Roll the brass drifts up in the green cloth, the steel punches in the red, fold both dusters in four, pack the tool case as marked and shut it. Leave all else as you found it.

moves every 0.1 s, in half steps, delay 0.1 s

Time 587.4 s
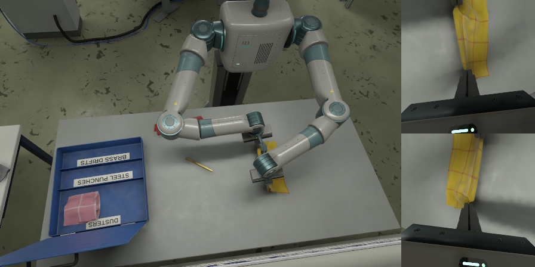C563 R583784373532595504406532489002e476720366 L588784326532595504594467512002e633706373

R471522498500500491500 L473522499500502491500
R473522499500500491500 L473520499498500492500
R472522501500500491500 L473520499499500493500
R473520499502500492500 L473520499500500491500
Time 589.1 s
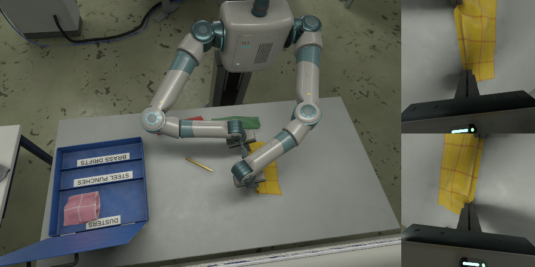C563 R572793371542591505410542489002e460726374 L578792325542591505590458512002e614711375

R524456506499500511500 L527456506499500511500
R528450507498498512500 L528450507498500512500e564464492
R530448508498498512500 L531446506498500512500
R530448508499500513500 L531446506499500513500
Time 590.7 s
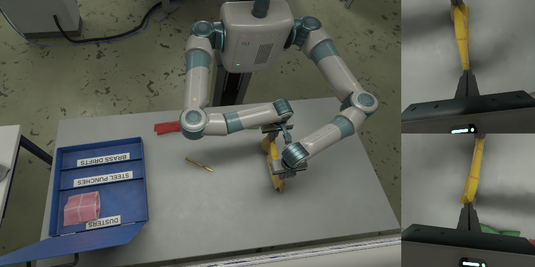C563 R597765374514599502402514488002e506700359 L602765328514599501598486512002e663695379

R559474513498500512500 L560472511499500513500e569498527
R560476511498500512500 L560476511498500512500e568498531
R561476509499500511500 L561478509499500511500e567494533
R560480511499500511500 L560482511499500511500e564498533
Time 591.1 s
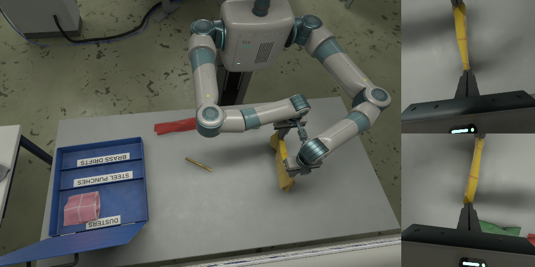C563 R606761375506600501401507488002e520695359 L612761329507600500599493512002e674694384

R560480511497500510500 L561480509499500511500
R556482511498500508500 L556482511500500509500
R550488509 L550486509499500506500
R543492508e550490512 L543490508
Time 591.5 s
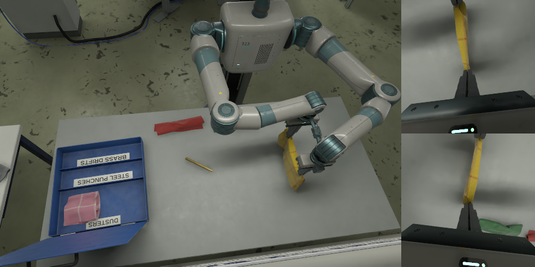C563 R616758377501600500401501488002e533693362 L621759330502600500599499512002e683694389

R537494507 L537494507
R536496506 L536496506
R533498507 L533498507
R528498507 L528498507
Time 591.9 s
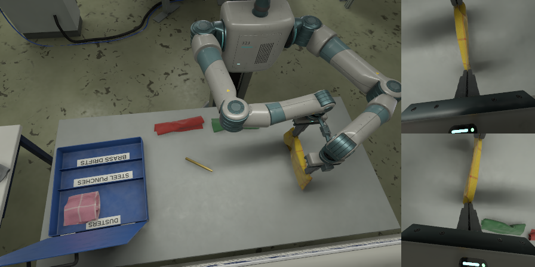C563 R622758377501600500401501488002e539692363 L627758331501600499599500512002e688693392

R522498505 L522498505
L514498503
R505498503 L505498503500500500500
hold
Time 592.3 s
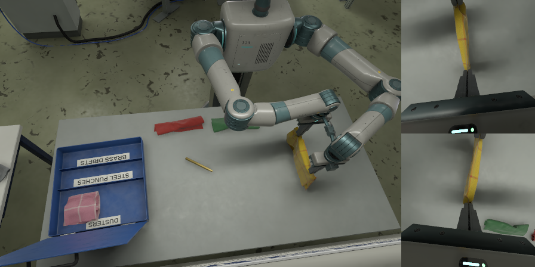C563 R626758378501600500401501488002e541692364 L631758332501600499599500512002e690694393

R499498502
hold
hold
hold
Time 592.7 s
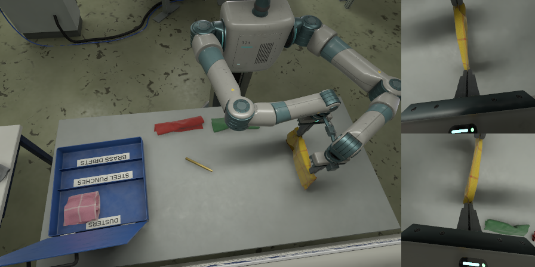C563 R626758378501600500401501488002e542692364 L631758332500600500599500512002e690694393

hold
hold
hold
hold
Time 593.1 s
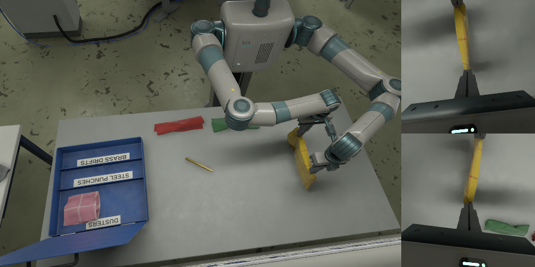C563 R626758378501600500401501488002e542692364 L631758332500600500599500512002e690694393

R496498503499500502500
hold
hold
hold
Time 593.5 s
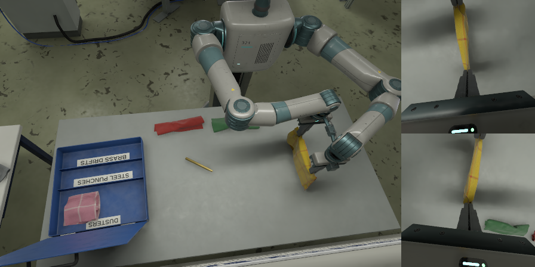C563 R626758378500600500401500488002e542692364 L631758332500600500599500512002e690694393

hold
hold
hold
hold
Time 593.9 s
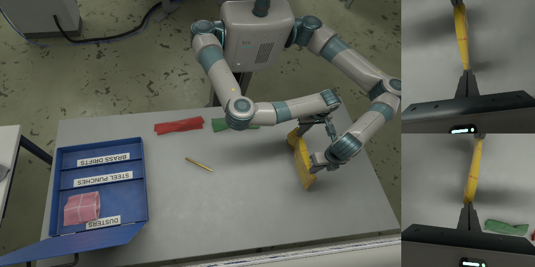C563 R626758378500600500401500488002e542692364 L631758332500600500599500512002e690694393

hold
hold
hold
hold
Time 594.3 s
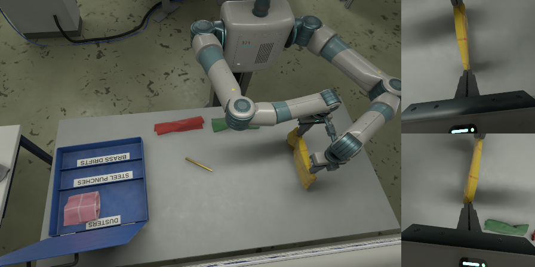C563 R626758378500600500401500488002e542692364 L631758332500600500599500512002e690694393

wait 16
R495502502 L493502501
R488506500501500498500 L488506500
R481514501 L482512499501500498500
R475518500500500496500 L476518498500500496500
R473522499500500496500 L471520498
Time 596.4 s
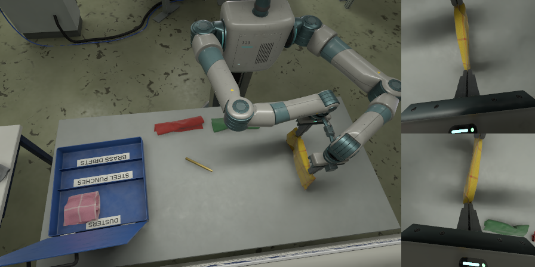C563 R624760378501600500401501488002e540693363 L630760331501600500599499512002e688694392

R470522500 L470522500500500496500
R470520500502500497500 L470520500500500496500
R469518499502500497500 L469520499
R469516499500500496500 L467518498500500496500
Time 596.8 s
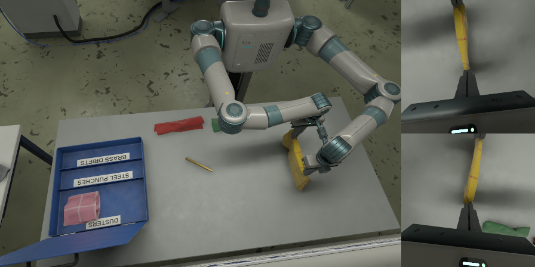C563 R620763377503600501401503488002e534696362 L625763331504600500599496512002e685696389

R464516498500500496500 L465516497500500496500
R464514498500500496500 L464512498500500496500
R463512497500500496500 L464510498500500496500
R463510497500500496500 L464508498500500496500
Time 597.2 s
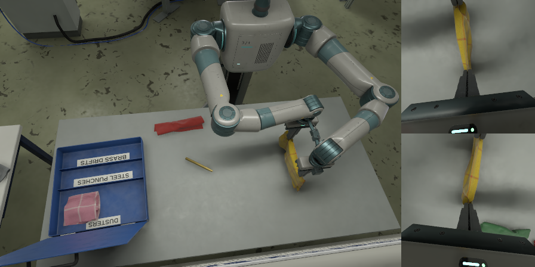C563 R615766376506600501401506488002e528698360 L620766330506600501599494512002e680697387

R463508497500500496500 L463508497500500496500
R462506499503500495500 L463506497500500496500
R462504499 L461504496498500495500
R462502499501500494500 L463502497498500495500
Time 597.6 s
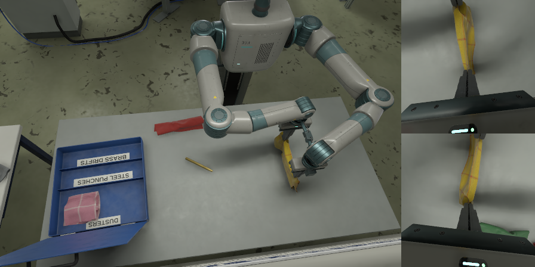C563 R610767376508600501401509488002e521700359 L615767330508600501599492512002e675698384

R463500497 L461500496498500495500
R463500497500500496500e447504496 L463500497500500496500
R463500497500500496500e449500497 L463500497500500496500
R463502497500500496500 L463502497501500494500
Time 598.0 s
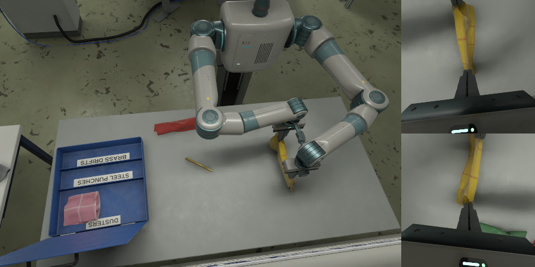C563 R604767375511599501401511488002e513701359 L610767329511599501599489512002e669698381

R463504497501500494500 L463504497
R463506497 L463506497499500493500
R463510500501500494500 L463508497499500493500
R464512498501500494500 L463512497499500493500
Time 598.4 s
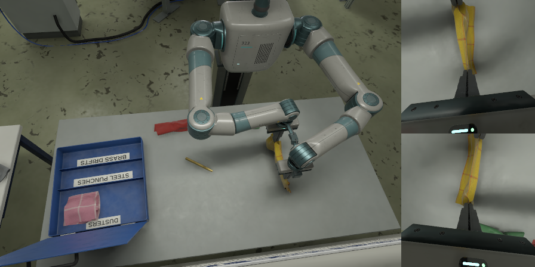C563 R599768374514599502402514488002e506702359 L604768328514599501598486512002e662698379

R464516498502500492500 L465514497501500494500e448500482
R465516497502500492500 L467516498499500493500
R466518499502498492500 L467518498499500493500
R466520499499500493500 L467520498500500491500
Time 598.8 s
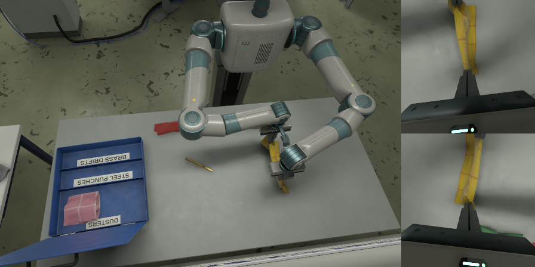C563 R593771374518598503402518488002e498705360 L599771327518598502598482512002e655698377

R468522500499500493500 L467520498500500491500
R469522499500500491500 L470522497500500491500
R470524500502500492500 L470522497500500491500
R470524500502500492500 L471524498500500491500
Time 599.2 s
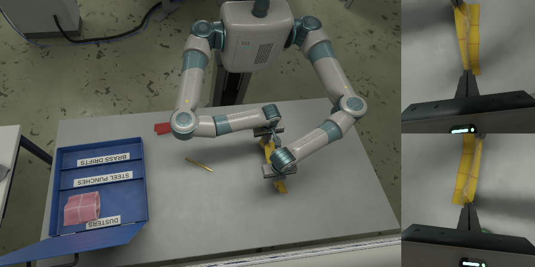C563 R588775373522597503403522488002e490709361 L594775327522597503597477512002e648700375

R470524500500500491500 L473524499500500491500
R473524499500500491500 L473524499500500491500
R472526501501500489500 L473524499500500491500
R473526499501500489500 L473524499500500491500
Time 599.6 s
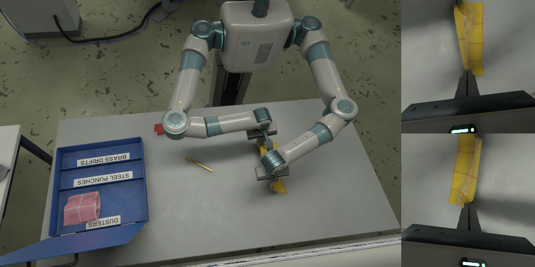C563 R584778373527596503404527488002e482713363 L590779326527596504595473512002e640702374

R473526499501500489500 L473526499499500490500
R473526499500500491500 L473526499499500490500
R475524500502500492500 L475524500499500490500
R477524501502500492500 L478524499500500491500
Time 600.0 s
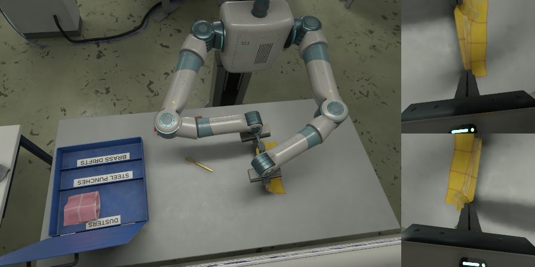C563 R580783372532595504406532489002e474717366 L586783326532595504594468512002e632705373

R479524500502500492500 L479524500500502491500
R481524501500500491500 L482524499500500491500
R481524501500500491500 L482524499500500491500
R481524501500500491500 L482522499500500491500
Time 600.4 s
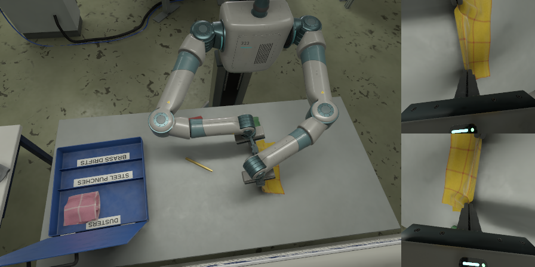C563 R577787372536593504407536489002e468721369 L582787325536593504592464512002e625707373

R481524501500500491500 L482524499500500491500
R481526501502500492500 L482524499499500493500
R484524500502500492500 L484524500499500493500
R486522501501500494500e474512518 L487520499499502493500
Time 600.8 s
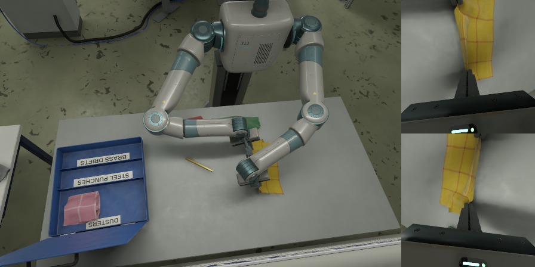C563 R574791371540592505409540489002e462724373 L579791325540592505591460512002e617710374

R490516501 L490514501
R495510502499500497500 L495508502
hold
R501500503
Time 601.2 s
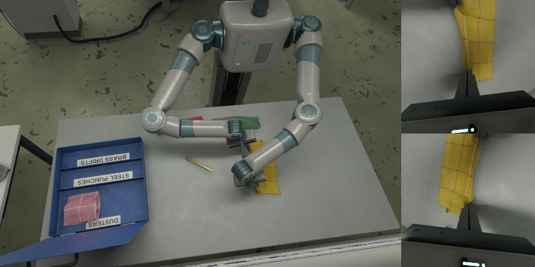C563 R572793371542591505410542489002e460725374 L578793325542591505590458511002e614712375

L502500501
hold
hold
R501496503500500500510 L501496503500500500510
R501492503500498500524 L501494503500500500524
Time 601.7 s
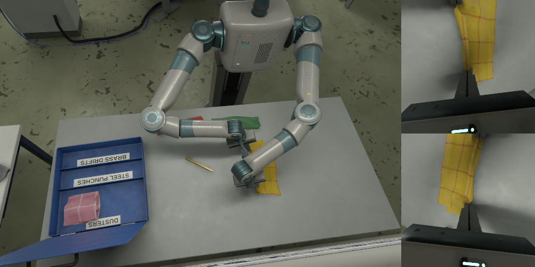C563 R572793371542591505410542489002e460725375 L578793325542591505590458511002e613712375

R499488502 L498488503
R493484501500500500505 L494484503502500501505
R487476499 L486476501501500503500
R479466500500500504504 L481466501500500504503
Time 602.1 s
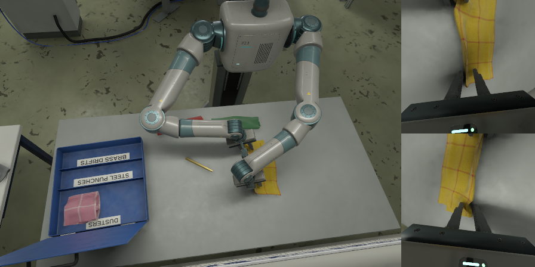C563 R571791371542591505410542489031e459724375 L577792325542591505590458511031e612711375

R479450500499500511500 L478448502499500511500
R484434500497500517504 L483432502497498517505
R502430505498506524500 L499424502496494523500e562452491
R524436511500514530504 L520424505493488528504
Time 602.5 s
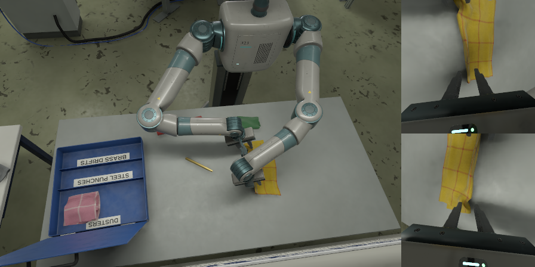C563 R568784371538593505408538489039e460717372 L574784324537593505592463511039e616706374

R553454520501524531500 L545434505492480530500
R575470526501532531505e645456441 L564444508492474530504
R588482531501536531500 L577452509492470530500
R593486534501540531504 L583454512492468527505
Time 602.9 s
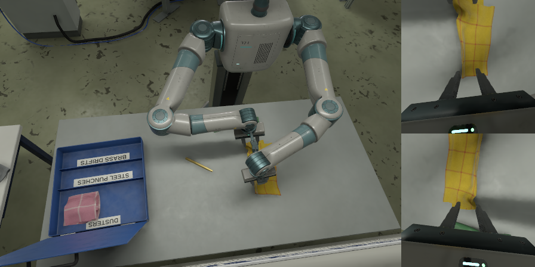C563 R576777373523597502403523501048e479710364 L580775325522597504595477522047e636701373

R597488536501540531500 L584456510492466527500
R594490537501540531500 L581456511492468527500
R583490532501534526500 L571462508494472524500
R563492526503528520500 L558470507495478520500
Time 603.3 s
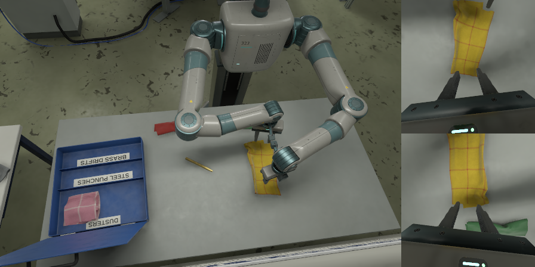C563 R590776378507600500403507521052e506706359 L592768326507600501592493539052e657700377

R539494517 L534480505
R518496508500510504503 L516490504499492506503
R505498503499504502500
R499498502
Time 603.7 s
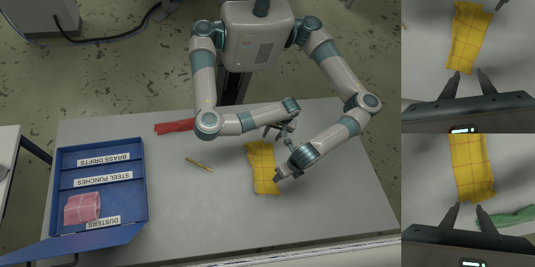C563 R597775380500600500405500531055e515705359 L598765326500600500589500546055e664700380

hold
hold
hold
hold
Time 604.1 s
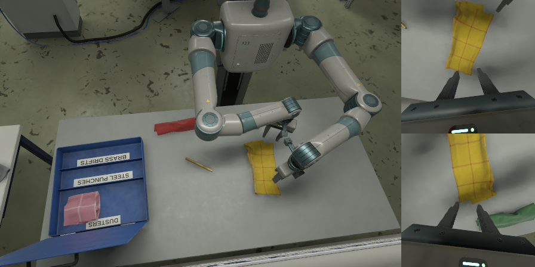C563 R597775380500600500405500531055e515705359 L598765326500600500589500546055e664700380

hold
R497512501493500501500
R498528499484500505497
R497550498475498509500
R496564495466498511500
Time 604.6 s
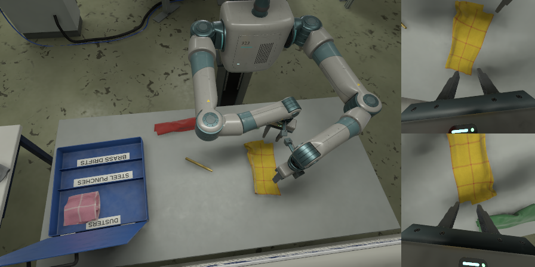C563 R596778380499600496405500531052e517706359 L598765326500600500589500546055e664700380

R496570495465500510500
R495566497467500509500
R497556498e535522508
R496546500
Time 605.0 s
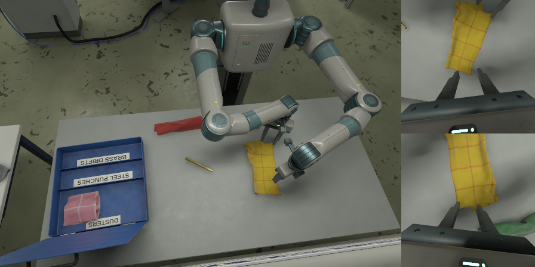C563 R596788379493598479405500531052e525710361 L598765326500600500589500546055e664700380

R497534501495500502500
R499524502
hold
hold
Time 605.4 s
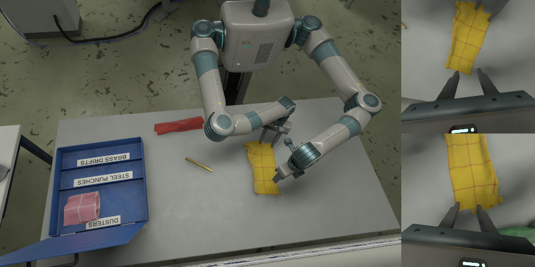C563 R596793379492597476405500531052e526712361 L598765326500600500589500546055e664700380

hold
R498500503500500500497
R498500503500500500509
hold
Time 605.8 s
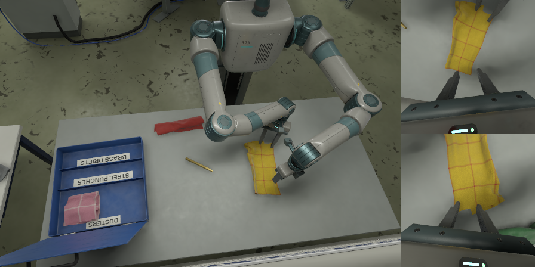C563 R596794379492597475405500531049e526712361 L598765326500600500589500546055e664700380

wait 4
R497502501
hold
hold
R500504500500500500496
hold
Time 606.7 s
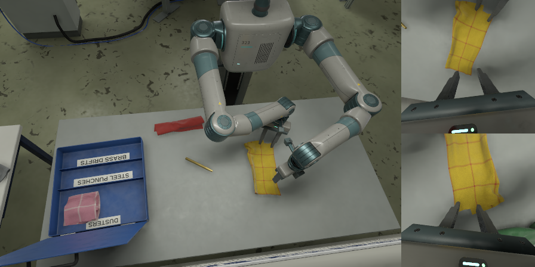C563 R596794379492597475405500531050e526712361 L598765326500600500589500546055e664700380

R503504499500500500496
R504504497
R505502498500500500497
R505502498
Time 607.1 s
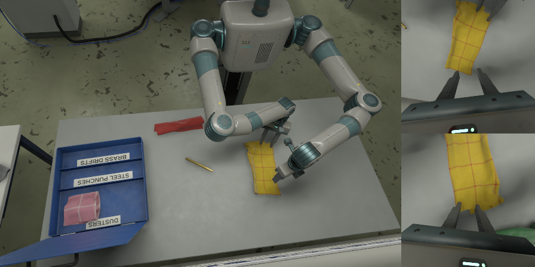C563 R596794379492597476405500531040e526712361 L598765326500600500589500546055e664700380

R505504498500500500495
R505504498
R505502498500500500497
R505502498
